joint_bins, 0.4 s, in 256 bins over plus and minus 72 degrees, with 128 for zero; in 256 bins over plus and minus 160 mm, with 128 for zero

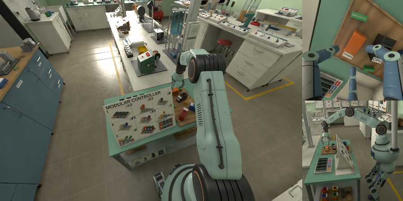R joints 22 50 63 5 57 156, 600 -238 113, 7 0 -100, -100 1 -7, 69, tips 0 -43 147, 37 22 147, -37 22 147. Torso joints 282. Base. Camera 44 184 728, 60 -22 -77, -35 -94 0

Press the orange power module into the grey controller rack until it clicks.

128 132 129 127 122 128 125 128 128 128 128 128 128 128 128 128 128 128 128 128
